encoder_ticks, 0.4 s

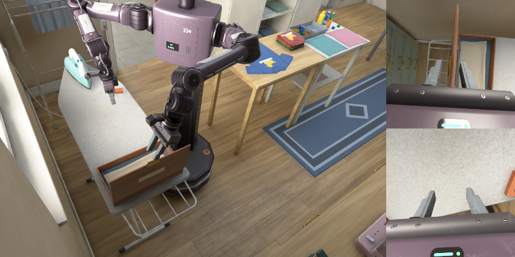R joints 98 86 -112 134 -73 -7 13, 319 -290 975, 4 11 -99, -83 -55 -9, 58. L joints 115 20 -117 61 -55 26 -78, 714 103 1179, 37 -30 -88, -63 -77 0, 34. Torso joints 812. Base. Camera 1251 348 1939, -67 -14 -73, -29 95 8
3163,3032,778,3577,1213,1974,2191,58,3355,2280,722,2741,1427,2346,1155,34,812,0,0,2048

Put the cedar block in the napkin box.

3083,3286,785,3634,1188,1981,2032,58,3352,2277,720,2734,1430,2346,1153,34,812,0,0,2048
